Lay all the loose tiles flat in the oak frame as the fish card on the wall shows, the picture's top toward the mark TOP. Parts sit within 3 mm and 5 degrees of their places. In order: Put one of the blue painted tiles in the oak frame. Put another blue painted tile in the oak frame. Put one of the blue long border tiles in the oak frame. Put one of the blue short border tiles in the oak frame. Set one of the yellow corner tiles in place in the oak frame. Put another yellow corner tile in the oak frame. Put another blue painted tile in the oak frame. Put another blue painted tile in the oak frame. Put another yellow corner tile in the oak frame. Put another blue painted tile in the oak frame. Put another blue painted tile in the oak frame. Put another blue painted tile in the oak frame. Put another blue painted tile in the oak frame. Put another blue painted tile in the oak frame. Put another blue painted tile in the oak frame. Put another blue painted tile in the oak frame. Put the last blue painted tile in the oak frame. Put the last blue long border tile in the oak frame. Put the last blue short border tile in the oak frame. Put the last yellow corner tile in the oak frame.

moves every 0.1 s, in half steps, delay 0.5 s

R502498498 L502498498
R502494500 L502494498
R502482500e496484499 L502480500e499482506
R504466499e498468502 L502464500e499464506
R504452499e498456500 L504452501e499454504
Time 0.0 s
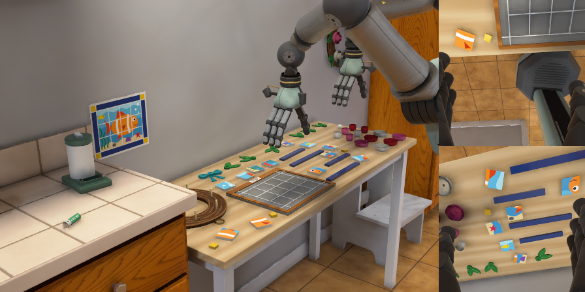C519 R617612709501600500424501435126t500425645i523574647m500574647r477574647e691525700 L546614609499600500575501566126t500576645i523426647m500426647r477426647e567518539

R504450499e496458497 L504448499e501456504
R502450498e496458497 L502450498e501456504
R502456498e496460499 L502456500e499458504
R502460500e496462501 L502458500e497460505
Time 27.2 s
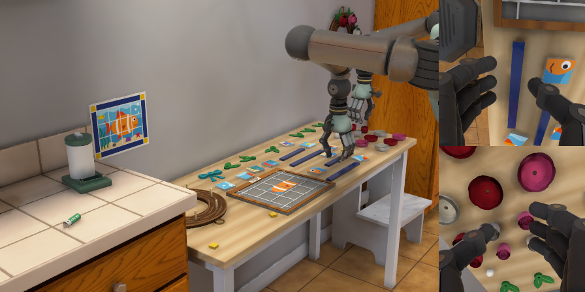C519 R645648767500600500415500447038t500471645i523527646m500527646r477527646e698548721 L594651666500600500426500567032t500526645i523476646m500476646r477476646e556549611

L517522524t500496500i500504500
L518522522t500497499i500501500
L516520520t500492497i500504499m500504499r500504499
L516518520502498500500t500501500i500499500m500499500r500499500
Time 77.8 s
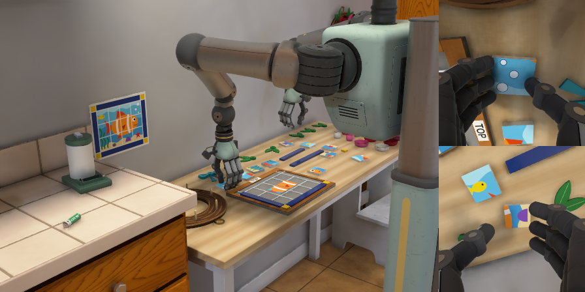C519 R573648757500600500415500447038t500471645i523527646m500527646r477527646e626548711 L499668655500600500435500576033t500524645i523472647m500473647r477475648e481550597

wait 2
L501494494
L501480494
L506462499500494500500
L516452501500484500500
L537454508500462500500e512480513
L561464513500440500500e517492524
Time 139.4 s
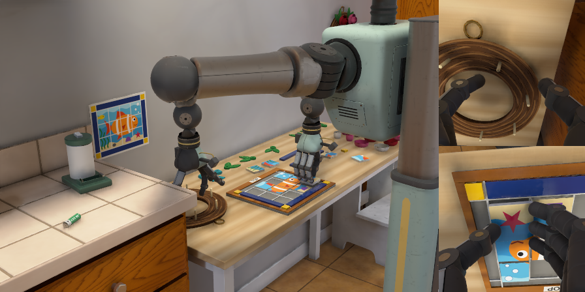C519 R571662649500600500435500424030t500478644i523527646m500527646r477527646e606559705 L474649583500600501433501426060t500539645i523399631m500462647r477398629e475552514

R502512500
R502508500
R502506498
hold
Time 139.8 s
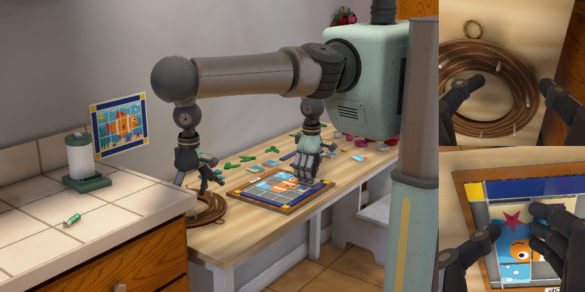C519 R571663650500600500435500424030t500478644i523527646m500527646r477527646e606560705 L474649583500600501433501426060t500539645i523399631m500462647r477398629e475552514

hold
Rt500510497m500496499r500495499
R502502498t500503499i500498500m500498500r500498500
R502500498t500496500i500501500m500501500r500500501
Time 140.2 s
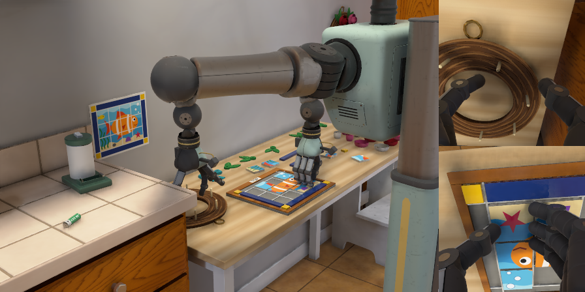C519 R571666650500600500434500424030t500478644i523527646m500527646r477527646e606562705 L474649583500600501433501426060t500539645i523399631m500462647r477398629e475552514

R502498498t500493500r500501500
R502488498t500492500
R504474501t500494501r500502500
R505458507t500497500
R508448518
R520448541500502500500e547452518
R531452566
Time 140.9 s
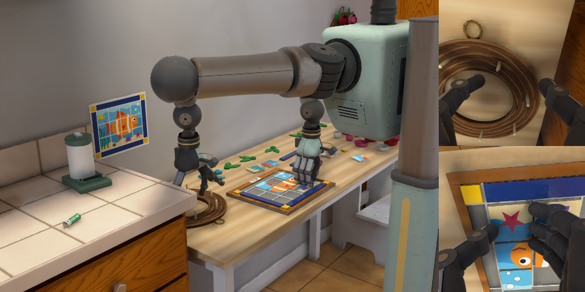C519 R571666650500600500434500425034t500475644i523527646m500527646r477526647e606562705 L474649583500600501433501426060t500539645i523399631m500462647r477398629e475552514

R540466592
R548482612
R553494619500502500500
R552498621e613494505
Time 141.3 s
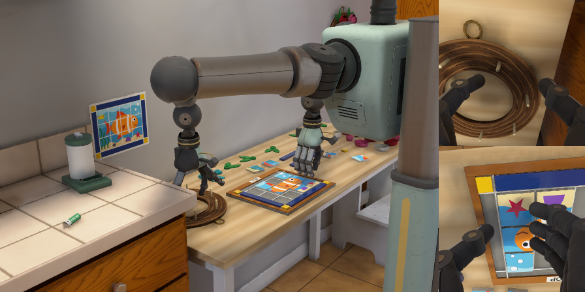C519 R571658652500600500434500425039t500471645i523527646m500527646r477527647e609556707 L474649583500600501433501426060t500539645i523399631m500462647r477398629e475552514

R552498623e601492497
R552498623
R552498621502502500500
R551498617
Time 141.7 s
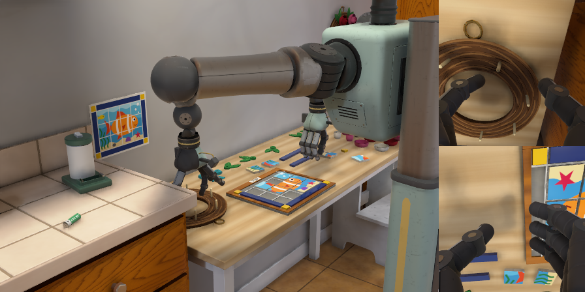C519 R581650673500600499434499425039t500470644i523527646m500527646r477528647e631549712 L474649583500600501433501426060t500539645i523399631m500462647r477398629e475552514

R545498605
R538498592e522496494
R528498563
R517498538
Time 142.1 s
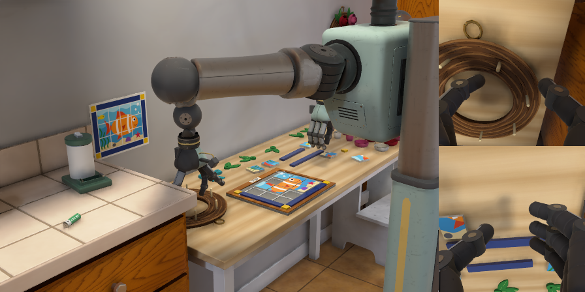C519 R590650697500600499433499426039t500470644i523527646m500527646r477528647e655548712 L474649583500600501433501426060t500539645i523399631m500462647r477398629e475553514

R509500516
hold
hold
hold
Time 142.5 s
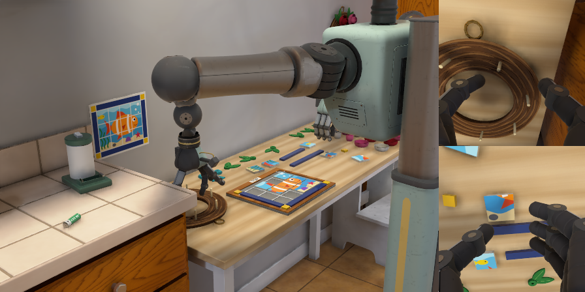C519 R601650722500600499432499426039t500470644i523527646m500527646r477528647e666549710 L474648583500600501433501426060t500539645i523399631m500462647r477398629e475552514

R501514496500502500500
R499532496
R499548496
R501556496
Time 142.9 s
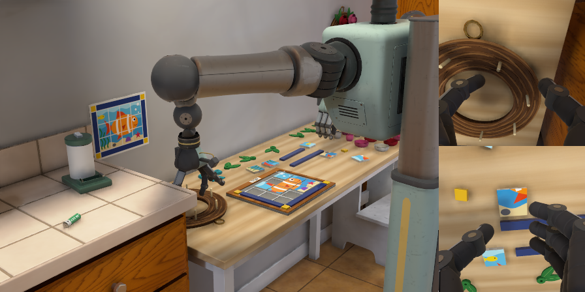C519 R603650725500600500432500426039t500470644i523527646m500527646r477528647e668549710 L474649583500600501433501426060t500539645i523399631m500462647r477398629e475552514

R503556496502500500500
R500548498
R501536496
R500522498
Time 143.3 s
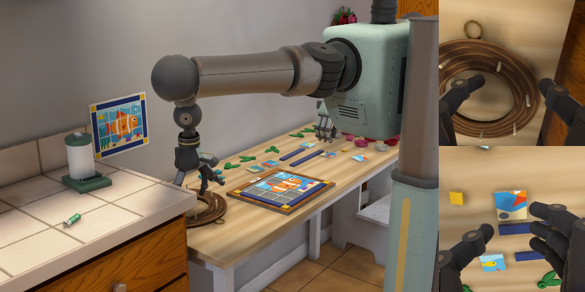C519 R602655725500600500432500427039t500470644i523527646m500527646r477528647e667550710 L474649583500600501433501426060t500539645i523399631m500462647r477398629e475552514

hold
hold
hold
Rt500503500i500498500m500498500r500498500
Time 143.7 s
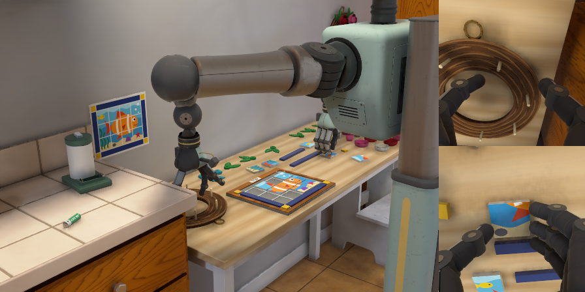C519 R602667724500600500432500427039t500470644i523527646m500527646r477528647e664555711 L474649583500600501433501426060t500539645i523399631m500462647r477398629e475552514

Rt500505500r500497500
hold
R502502498i500497500m500497500
R502502498t500504499r500497499
Rt500504499i500496499m500497499r500497499
Rt500505499m500496499r500496499
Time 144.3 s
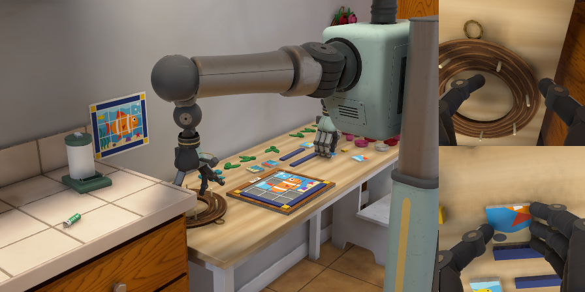C519 R602668724500600500432500427038t500471644i523527646m500527646r477527647e663557711 L474649583500600501433501426060t500539645i523399631m500462647r477398629e475552514

Rt500505499i500496499
Rt500506499r500497500
Rt500507499i500496500m500497500r500497500
R502492498e494490501 Le499498504
R502480498t500508497m500496499r500496499 Le499506504
R497462493500494500500t500509497i500495499r500495499
R493452482500486500500m500495499
R483454462500466498500t500510497
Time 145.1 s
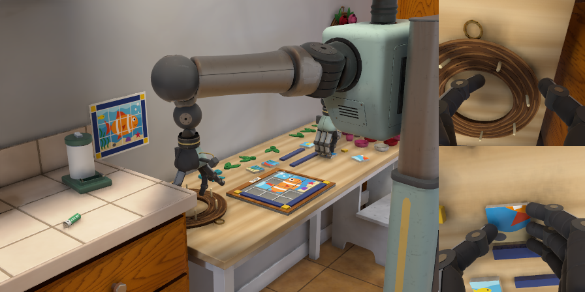C519 R602668724500600500432500427031t500475644i523524646m500524646r477524646e663556711 L474649583500600501433501426060t500539645i523399631m500462647r477398629e475552514

R472464439500444498500
R458478418500422500500
R451492404500408500500e439482510
R448500395500402500500
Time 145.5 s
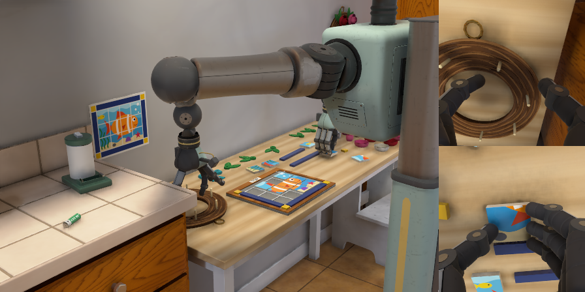C519 R602664724500600500433500426030t500475644i523524646m500524646r477524646e664554711 L474649583500600500433501426060t500539645i523399631m500462647r477398629e475553514

R447500391500398500500
R449500391500398500500
R450498396500400500500e399492495
R449498393500400500500e392490490
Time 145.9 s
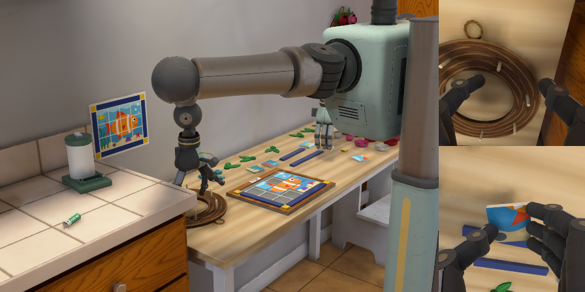C519 R596657712500600500467500406030t500475644i523524646m500524646r477524647e660550712 L474649583500600501433501426060t500539645i523399631m500462647r477398629e475553514

R449498393500400500500e386492480
R449500393500400500500e383496472
R449500393500400500500e385498464
R449498393500398500500e384496451
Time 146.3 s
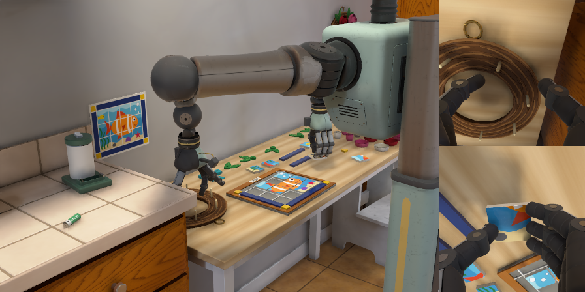C519 R584657689500600501541500409030t500475644i523524646m500524646r477524647e642548713 L474649583500600501433501426060t500539645i523399631m500462647r477398629e475552514

R450498396500400502500e391494443
R452500398498402502500
R455504405498408500500
R462512418500422500500
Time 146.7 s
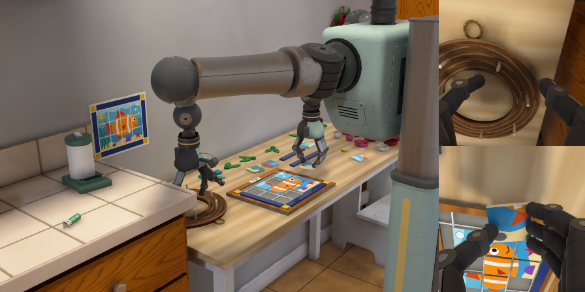C519 R572657666500600501593500462030t500475644i523524646m500524646r477524647e617546709 L474649583500600501433501426060t500539645i523399631m500462647r477398629e475553514

R473520441500444500500
R487520467500468502500
R497516487500486502500
R500508498
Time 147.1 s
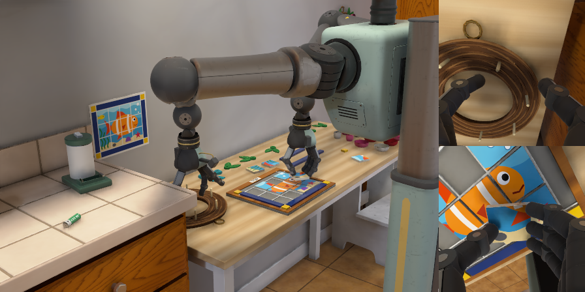C519 R561657643500600500593500536030t500475644i523524646m500524646r477524647e593546697 L474649583500600501433501426060t500539645i523399631m500462647r477398629e475553514

R502502500
hold
hold
hold
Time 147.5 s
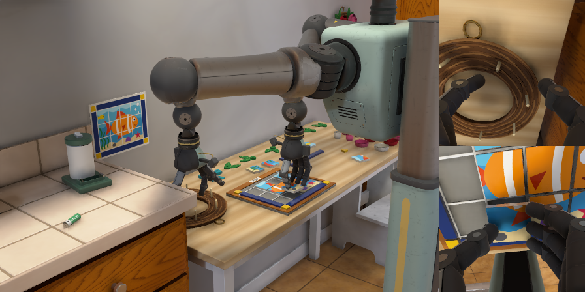C519 R554661630500600500568500573030t500475644i523524646m500524646r477524647e580548686 L474649583500600501433501426060t500539645i523399631m500462647r477398629e475553514

hold
hold
R504500501
hold
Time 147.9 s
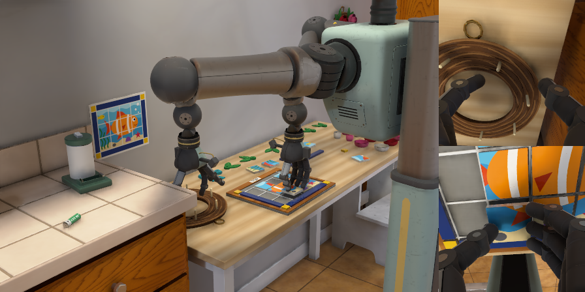C519 R554662630500600500567500574030t500475644i523524646m500524646r477524647e580549685 L474649583500600501433501426060t500539645i523399631m500462647r477398629e475553514

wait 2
R502502500
R502508500
R502512498
R502514498
R502512500
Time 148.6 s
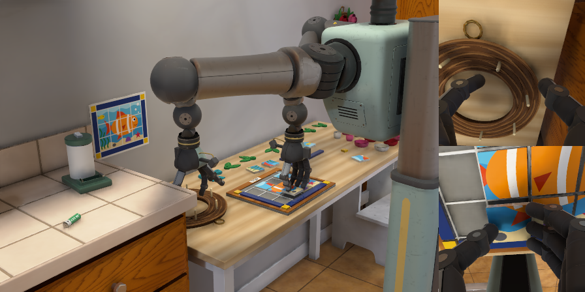C519 R554662630500600500567500574030t500475644i523524646m500524646r477524647e580549686 L474649583500600501433501426060t500539645i523399631m500462647r477398629e475553514

R502510500
hold
hold
hold
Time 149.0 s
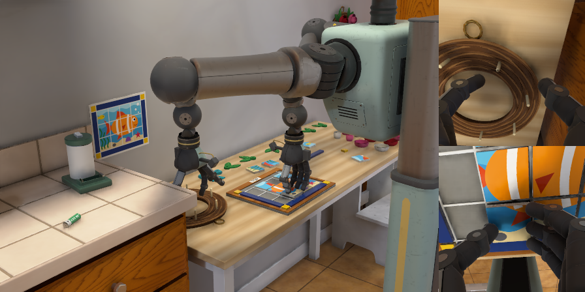C519 R554664630500600500567501574030t500475644i523524646m500524646r477524647e580551685 L474649583500600501433501426060t500539645i523399631m500462647r477398629e475553514

Rt500507498i500497499m500497499r500497499
R502502498t500501500i500501500m500501500r500501500
R502498498t500496500i500504500m500504500r500503500
R504488501t500495500r500504501
R504476501r500504501
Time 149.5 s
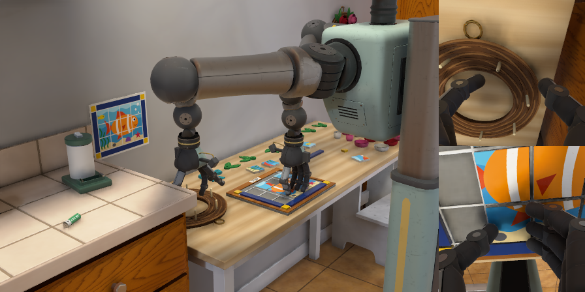C519 R554666630500600500567500574030t500475644i523524646m500524646r477524646e579552685 L474649583500600501433501426060t500539645i523399631m500462647r477398629e475553514

R509458506t500497501r500502501
R516448513500502500500
R532446533500504500500e541452531
R552450556500508500500e564452548
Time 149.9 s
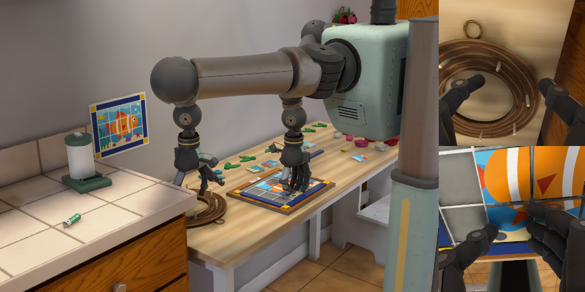C519 R554666630500600500567500574031t500475644i523524646m500524646r477524646e579552685 L474649583500600501433501426060t500539645i523399631m500462647r477398629e475553514

R572464578500512500500e589464563
R586482589500512500500e608480570
R590494596500512500500e625490567
R590498596500514500500e637494559
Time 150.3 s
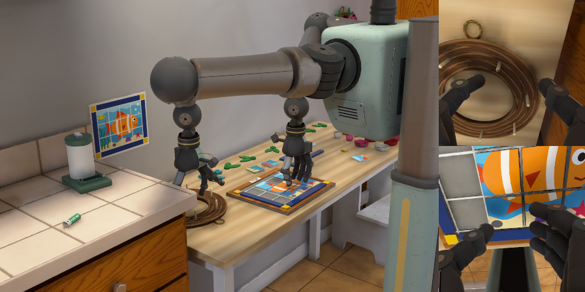C519 R556656632500600500568500574039t500470645i523527646m500527646r477528647e582546687 L474649583500600501433501426060t500539645i523399631m500462647r477398629e475553514

R590498598500514500500e646496545
R592498597500514498500
R595500602502514498500
R590500598502514500500
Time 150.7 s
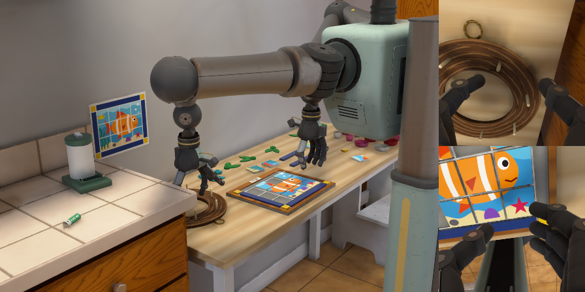C519 R572650649499600500573501568039t500470645i523527646m500527646r477528647e601538700 L474649583500600501433501426060t500539645i523399631m500462647r477398629e475552514

R588500596500514500500e672540489
R587498594500514500500e661556472
R591500594502514498500e641548460
R590498596502514498500e620532452
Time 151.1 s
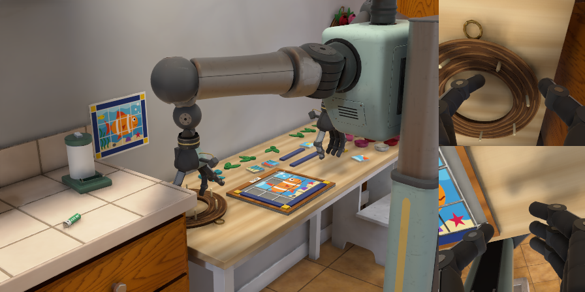C519 R591650670500600499580501560039t500470645i523527646m500527646r477528647e634537711 L474649583500600501433501426060t500539645i523399631m500462647r477398629e475553514

R582498589502512498500e593528454
R570498574502510498500e569532461
R550500553500508498500
R532500533
